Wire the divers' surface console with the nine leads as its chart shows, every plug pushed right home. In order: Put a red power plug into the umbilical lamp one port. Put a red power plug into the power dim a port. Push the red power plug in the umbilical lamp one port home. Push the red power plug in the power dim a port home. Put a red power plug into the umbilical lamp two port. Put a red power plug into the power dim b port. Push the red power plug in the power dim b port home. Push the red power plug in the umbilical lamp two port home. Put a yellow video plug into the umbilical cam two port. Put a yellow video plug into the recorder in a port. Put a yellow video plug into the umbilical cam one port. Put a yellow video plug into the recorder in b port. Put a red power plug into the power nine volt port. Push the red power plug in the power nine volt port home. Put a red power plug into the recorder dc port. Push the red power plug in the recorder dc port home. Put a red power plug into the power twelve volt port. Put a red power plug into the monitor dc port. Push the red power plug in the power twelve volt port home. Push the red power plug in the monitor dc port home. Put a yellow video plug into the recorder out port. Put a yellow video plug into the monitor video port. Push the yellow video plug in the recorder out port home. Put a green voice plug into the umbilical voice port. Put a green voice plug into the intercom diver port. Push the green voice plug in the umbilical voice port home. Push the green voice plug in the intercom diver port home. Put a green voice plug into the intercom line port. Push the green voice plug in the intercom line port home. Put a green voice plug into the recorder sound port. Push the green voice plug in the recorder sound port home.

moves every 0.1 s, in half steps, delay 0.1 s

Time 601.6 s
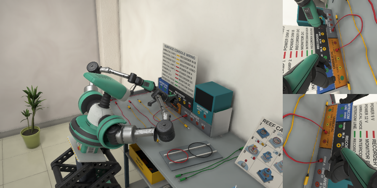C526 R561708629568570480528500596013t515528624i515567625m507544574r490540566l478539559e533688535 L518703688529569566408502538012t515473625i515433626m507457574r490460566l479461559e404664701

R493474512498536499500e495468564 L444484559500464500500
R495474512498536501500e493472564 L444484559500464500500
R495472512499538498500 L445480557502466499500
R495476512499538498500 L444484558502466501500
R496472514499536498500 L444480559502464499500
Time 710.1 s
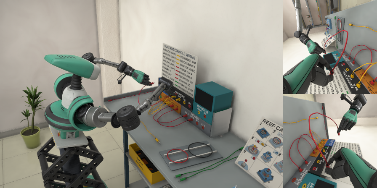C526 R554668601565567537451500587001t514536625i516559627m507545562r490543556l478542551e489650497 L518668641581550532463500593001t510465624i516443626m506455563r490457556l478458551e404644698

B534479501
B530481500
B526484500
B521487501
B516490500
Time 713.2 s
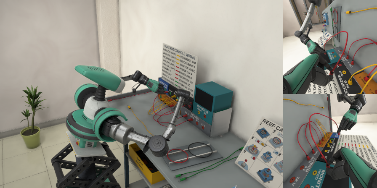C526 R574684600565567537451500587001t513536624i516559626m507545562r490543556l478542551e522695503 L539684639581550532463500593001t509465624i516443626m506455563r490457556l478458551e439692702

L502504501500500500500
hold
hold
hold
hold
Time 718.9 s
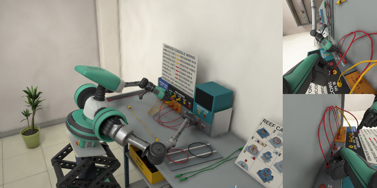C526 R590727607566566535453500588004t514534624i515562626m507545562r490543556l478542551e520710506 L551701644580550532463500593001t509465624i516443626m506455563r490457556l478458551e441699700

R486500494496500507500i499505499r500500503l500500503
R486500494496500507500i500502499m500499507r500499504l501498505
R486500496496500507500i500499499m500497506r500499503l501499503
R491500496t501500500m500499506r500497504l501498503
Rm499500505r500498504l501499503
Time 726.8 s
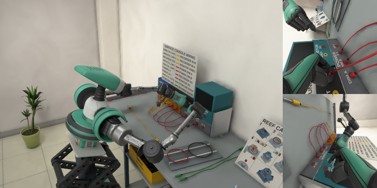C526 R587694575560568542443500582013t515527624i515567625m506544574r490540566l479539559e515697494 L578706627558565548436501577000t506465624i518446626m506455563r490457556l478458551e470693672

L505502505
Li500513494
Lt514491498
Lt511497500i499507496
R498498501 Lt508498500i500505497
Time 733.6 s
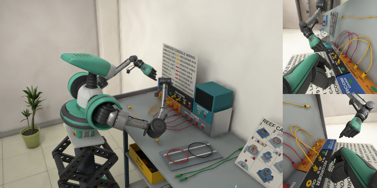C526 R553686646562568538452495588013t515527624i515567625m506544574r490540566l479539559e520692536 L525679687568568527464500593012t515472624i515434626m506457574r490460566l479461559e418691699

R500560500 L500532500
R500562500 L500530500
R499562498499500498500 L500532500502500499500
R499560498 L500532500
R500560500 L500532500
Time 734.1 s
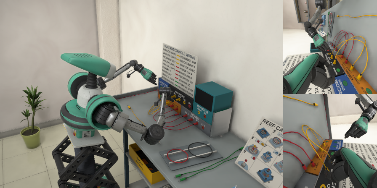C526 R553703645563568538452495588013t515527624i515567625m506544574r490540566l479539559e517700532 L525688687568568527464499593012t515472624i515434626m506457574r490460566l479461559e415695699

R498562501 L500532500
R498560499 L501530502
R499554498 L500524500
R499544498 L498516501
R500524500 L498508501
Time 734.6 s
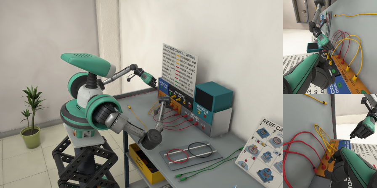C526 R553718645563568538452495588013t515527624i515567625m506544574r490540566l479539559e513705530 L525695687568568527464499593012t515472624i515434626m506457574r490460566l479461559e412698698

R500508500
hold
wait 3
R500496500 L501498498
hold
L499498498
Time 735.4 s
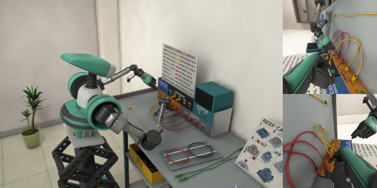C526 R553718646563568538452495588013t515527624i515567625m506544574r490540566l479539559e513706530 L525695687568568527464499593012t515472624i515434626m506457574r490460566l479461559e412698698

hold
hold
R514514506t500501500i500499500
R532528516502498499500
R544538523t501507499i501494499m500500498r500500499l500500499
R546544524500498500500t500499500i500500501m500500501r500499500l500500501
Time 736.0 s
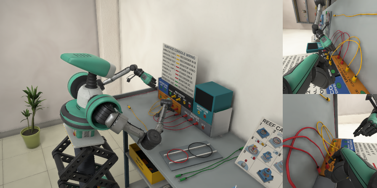C526 R559723648563567539451495587010t515530624i516565625m506544574r490540566l479539559e513706533 L525695687568568527464499593012t515472624i515434626m506457574r490460566l479461559e412698698

R534546517t500504499i500496499m500500499r500500499l500501500
R519548509t499498501i499501501m500500501r500500501l500500501
R509542504t500503500i500496499r500501500
R506534500t501509498i501490497m500500497r500500497l500500498
R504526499t500501500i500498500m500500501r500500501l501500500
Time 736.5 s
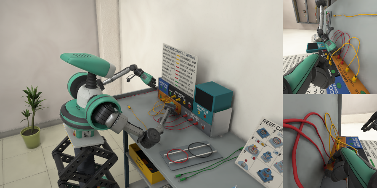C526 R563732651563566540450494587003t515534623i516561624m507543573r490541565l478539559e512708537 L525695687568568527464499593012t515472624i515434626m506457574r490460566l479461559e412698698

Rt500501501i500499501r500500501
Rt500499501i500502501m500500502
Rt501508498i501493498m500500498r500500498l500500499
Rt502515495i503485495m500500497r500500497l500500497
Rt502516495i503485495m500500497r500500497
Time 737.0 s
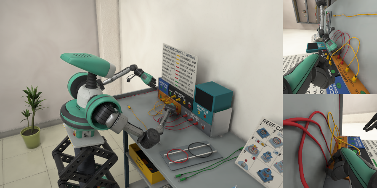C526 R564734651563567540451495587001t515536624i516559625m507543572r490540564l479539558e512708537 L525695687568568527464499593012t515472624i515434626m506457574r490460566l479461559e412698698

Ri502486495m500500497r500500497l501501497
Rt502515495m500500497r500500497
Ri502485495m500500497r500500497l501501498
Rm500500497r500500497l500500498
hold
R500502500t503517494i503484494m500500497r500501497l500500498 L502500499
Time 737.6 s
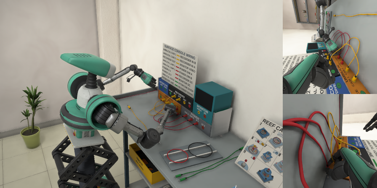C526 R563734651563567540451495587000t514536624i516559625m507544567r490540559l479540554e512708537 L525695687568568527464499593012t515472624i515434626m506457574r490460566l479461559e412698698

R498494499 L503498489
R495480495 L504494478
R487466483t502514495i502486495m500501498r500501499l500501499 L504490462
R479454469t501509497i500491497 L504486449
R468450453t501507498i500493498r499501499l500501499 L506484440
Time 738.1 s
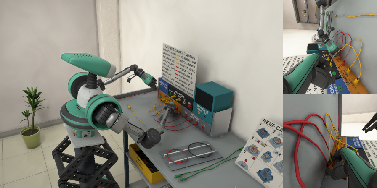C526 R562729649563567539451495587000t515536624i517559625m507544564r490542557l478541552e513707533 L526694681568568527464499593012t515472624i515434626m506457574r490460566l479461559e414698698

R463446442498500499500t502509498i501491497r499501499l500501499 L507482436
R471440435t502511497i502489496 L506484434
R488434435t502514496i502487496 L509486437
R511426437496500501500t502516495i503485495r500501500 L517494449
R528422438496500499500t502517494i503483494 L528506465
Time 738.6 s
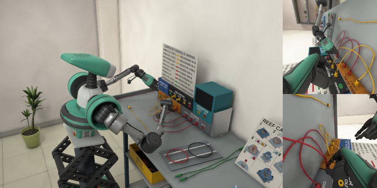C526 R555713633563567538451497587000t515536624i516559625m507545563r490542556l478542551e513701518 L528690665568568527464499593012t515472624i515434626m506457574r490460566l479461559e422698695

R542426444t502518493i503481492 L535518490
R551442454498500499500t501512496i501486495 L534520509
R554476478498500499500t502512496i502482494 L529516513
R551504498498500499500t502512496i503478493 L523508508
R545512506t502513495i504475492 L518502503
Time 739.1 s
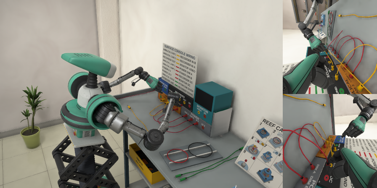C526 R567702626564568536451500587000t515542623i515564626m507545563r490543556l478542551e516696518 L536694665568568527464500593012t515472624i515434626m506457574r490460566l479461559e427699693

R537508506 L516500504
R521502502 L509500504
R510500499
L499498498
hold
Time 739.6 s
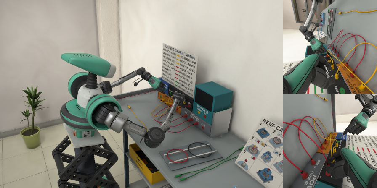C526 R573703627564568536451501587000t515541623i518563626m507545563r490543556l478542551e517696522 L539695666568568527464499593012t515472624i515434626m506457574r490460566l479461559e429698692

hold
R509500493502496501500
R516500491502492501500
R518502491501492502500
R518500491500492500500
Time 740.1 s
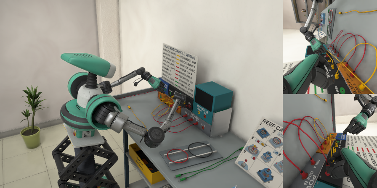C526 R575703627562568538448500585000t515541623i518563627m507545563r490543556l478542551e517696523 L539695666568568527464499593012t515472624i515434626m506457574r490460566l479461559e428698692

R514498490
hold
hold
R508498485502502501500
R512498482
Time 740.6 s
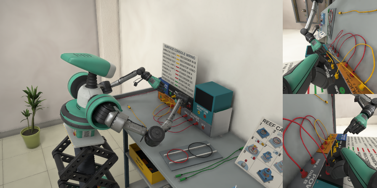C526 R576704627561568540446500584000t515541623i518564627m507545563r490543556l478542551e517696523 L539695666568568527464500593012t515472624i515434626m506457574r490460566l479461559e428698692

hold
R510498485
hold
hold
R510494485500500500500
R514494484500498500500
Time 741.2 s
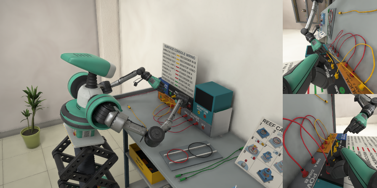C526 R576704627562568539446500584000t515542623i518565627m507545563r490543556l478542551e517695523 L539695666568568527464500593012t515472624i515434626m506457574r490460566l479461559e429698692

R517494487
R520496488
R517496487
R517498485
hold
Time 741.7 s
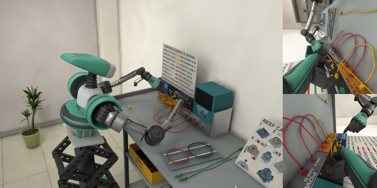C526 R577704627561568540446500584000t516543622i518566627m507545563r490543556l478542551e518695525 L539694666568568527464500593012t515472624i515434626m506457574r490460566l479461559e428698692

R515498485
hold
hold
R517498485502496499500
R518498484502492499500
R518498484502492499500
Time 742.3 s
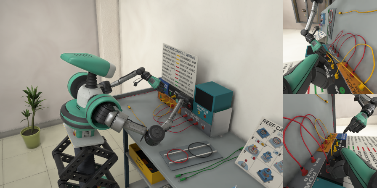C526 R578704627561568541444500583000t516544622i518566627m507545563r490543556l478542551e518695525 L539694666568568527464500593012t515472624i515434626m506457574r490460566l479461559e429698692

R518498484502492499500
hold
hold
hold
R518496484501496502500
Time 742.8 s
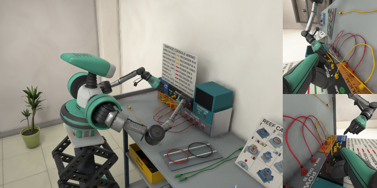C526 R578704627559568544440501580000t517545622i518567627m507545563r490543556l478542551e518695526 L539694666568568527464500593012t515472624i515434626m506457574r490460566l479461559e429698692

R520496484499490504500 L503500495500500500500
R522496483501488504500
R522498483501488502500
R518498484
hold
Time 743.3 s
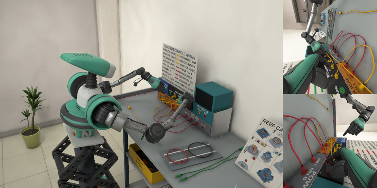C526 R580703625554570547434500575000t516543622i518564627m507545563r490543556l478542551e519693528 L539694666568568527464500593012t515472624i515434626m506457574r490460566l479461559e429699692

L502500499
hold
hold
hold
hold
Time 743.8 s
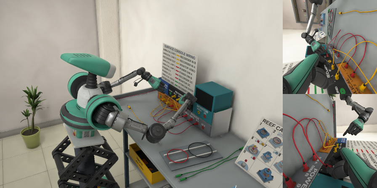C526 R581703624553570548433500574000t512539623i518559626m507545563r490543556l478542551e519693528 L539694665568568527464500593012t515472624i515434626m506457574r490460566l479461559e429699692

R499500496
R494498485t504512495e498498480
R490496480t502496502i498504502m499499511r500497510l501497509
R493496481t502498502i498501502
R495498489i499499501
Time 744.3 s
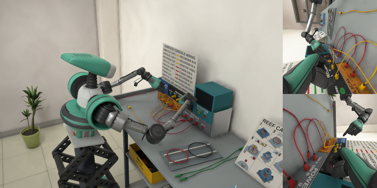C526 R580703622554569548433500575000t514542623i517554625m506543569r490541562l479539556e519693525 L539694665568568527464500593012t515472624i515434626m506457574r490460566l479461559e428699692

Ri500496500
Rt501508498i501491497m500500499r500500499l500500499
Rt502515494i503484493m500500497r500500497l501500497
Rt502517494i503483493
Rt501507498i500493498m500500497r500500497l501501497
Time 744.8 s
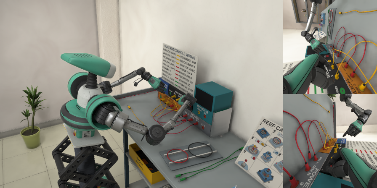C526 R580703621554570548433500575000t515542624i519551625m506544572r490540564l479539557e519693524 L539695665568568527464500593012t515472624i515434626m506457574r490460566l479461559e428699692

R490498494500502500500t501502499i499497499m500500497r500500497
R473496485500504500500t501503499m500500497l500500498
R455498473500508500500m500500497r500501498l500501498
R438504465498512501500t501503499i500501500m500500501r500501500l500500501
R429518464499512502500m500500503r500500503l500500503
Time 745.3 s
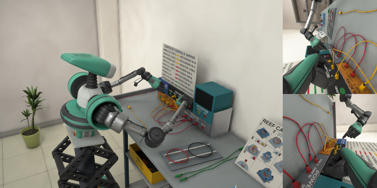C526 R573703617556570545437500577000t514539625i518550625m506544567r490541560l479540554e515695514 L539695666568568527464500593012t515472624i515434626m506457574r490460566l479461559e429699692

R430534466499512502500m500500505r500500504
R436546470499512502500r500500503l500500503
R438554472499512502500m500500502r500500502
R439556474499512502500t500504499m500500501
R439556474499512502500
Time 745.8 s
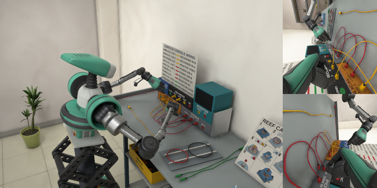C526 R555714608559571538446500584000t514539625i518550625m506543572r490540565l478540559e506696497 L539695665568568527464500593012t515472624i515434626m506457574r490460566l479461559e428699692

R443550475500510500500
R453540480500508500500t501503499i500502500
R469526486499506502500
R486512494
Rt500504499
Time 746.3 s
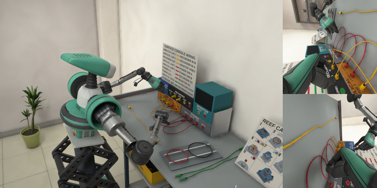C526 R543724603561572533453500588000t514539625i518550625m506543573r490540565l478540559e500694488 L539694665568568527464500593012t515472624i515434626m506457574r490460566l479461559e428699692

R500500500500500500500i500501500
hold
Rt501503499i500502500
hold
hold
Ri500501500
Rt500504499
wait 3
R496516499i500502500
R491534498t501503499
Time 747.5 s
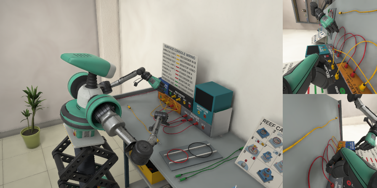C526 R543724603561572533453500588000t514539624i518550625m506543573r490540565l478540559e500694488 L539694665568568527464500593012t515472624i515434626m506457574r490460566l479461559e428699692

R491540498
R491534496
R487524491i500501500
R481514485t500504499
R478504479m500500499r500500499l501500499
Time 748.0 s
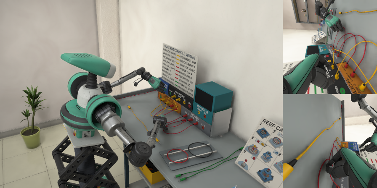C526 R540733602561572533453500588000t514539624i518550625m506543573r490540565l478540559e498694486 L539695665568568527464500593012t515472624i515434626m506457574r490460566l479461559e429699692

R476500474
R476500474500502500500t501509497i501496498
R476500474500504500500t502515495i502490495m500500497r500500497l500500498
R478500473500506500500t502518494i501487494l500500498
R479502471500506500500m500500497r500500497l500500498
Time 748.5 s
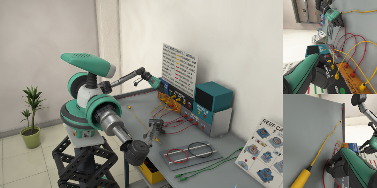C526 R534733595562572532455500589000t514540624i520548625m506544570r490540562l479540557e494685479 L539694665568568527464500593012t515472624i515434626m506457574r490460566l479461559e428699692

R479502471500508500500i500489495m500500497r500500497l500501498
R478500473500510500500t504518494m500500497l500501498
R478498473498510501500t505519494i502489495m501500497r500501497l500501498
R478498473500508500500m501500497l500501498
R478500473500508500500t505520495i502488495r500501498l500501498
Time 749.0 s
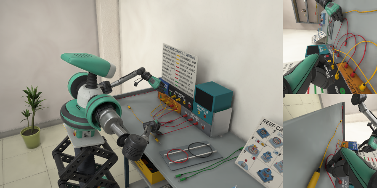C526 R529733588564572527462500592000t511540625i517547624m507544566r490541558l478541553e492671475 L539695665568568527464500593012t515472624i515434626m506457574r490460566l479461559e429699692

R480502474500508500500t505520494m500501498r500501498l500501498
R490498486501508502500i501487494
R495494497t505517494r499501499
R501474512499502502500r499501499
R513456523
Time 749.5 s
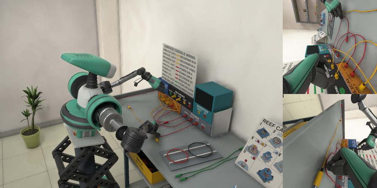C526 R526732585565572524466499594000t508544624i518545623m507545563r490542556l478542551e491665474 L539695665568568527464500593012t515472624i515434626m506457574r490460566l479461559e429699692

R516454529
R515460525
R508476514t507499500i499506502m500499503r500499503l501498502
Ri500506502m500499506r500498506l501498505
Rt506499500m500499507r500498507l501498506
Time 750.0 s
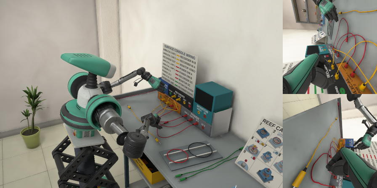C526 R529723590565572523467500594000t508543624i517548625m507544565r490542557l478541552e492673475 L539695665568568527464500593012t515472624i515434626m506457574r490460566l479461559e429699692

Rt505504499i501499500m500500505
Ri501497499m500500501r500500501l500500501
Rm500500499r500501499l500500499
Rt504504499i500498499m500500498r500501498
R500502500l501500499
Rt504503499i500499500l501500499
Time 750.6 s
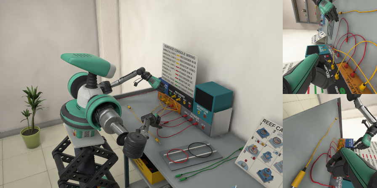C526 R529723590565572523467500594000t510543624i518549625m507544569r490541561l478540556e492673475 L539694665568568527464500593012t515472624i515434626m506457574r490460566l479461559e429699692

Rm500500499
hold
Ri501499499
Rt504500499i501501500m500500501r500500501
Rt504498500i500504501m500500503r500500502l500500502
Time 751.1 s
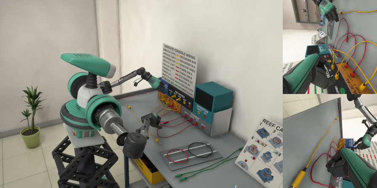C526 R530723590565572523467500594000t510542623i519547624m507543568r490541561l479540555e492673475 L539694665568568527464500593012t515472624i515434626m506457574r490460566l479461559e429699692

Rt503500500m500500504r500499503l500500503
Rt503503500i500503501
Rt503503499m500500501r500500501l501500500
Ri500503501
Rt503501500
Rt503503500i500501500
Rt502503499i500499499m500500498r500500498l500500499
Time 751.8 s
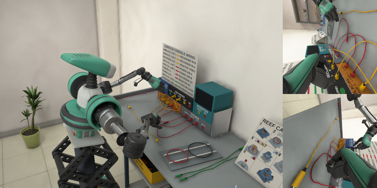C526 R530723590565572523467500594000t511542623i519550625m507543572r490541564l479540558e492673475 L539694665568568527464500593012t515472624i515434626m506457574r490460566l479461559e429699692

R499500502t502502499i500500499l500500498 L501500502
R500500506t502501500i500503501m500500499r500500499l500500499 L502500506 B498498500
R503500512t502502500i500503501r500500501l500500501 L503498510 B496496500
R504498513r500500501l500500501 L504498513 B494494500
R505498517i500501500e509544516 L505498517 B493493500
